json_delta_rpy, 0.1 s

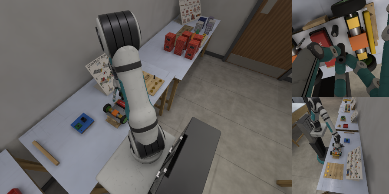R 440 -260 1014, -1 -1 -100, -96 -28 2, 10, tips 0 -13 146, 100 -33 140, 9 11 146, -8 10 146, -90 -29 145. Base. Camera -18 124 1735, 32 -49 -81, -83 -55 0

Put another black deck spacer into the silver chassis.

{"arm": {"position": {"x": 3.5, "y": 21.9, "z": -1.9}, "rotation": {"roll": -0.2, "pitch": 0.1, "yaw": -0.5}, "grip": 0.00}}
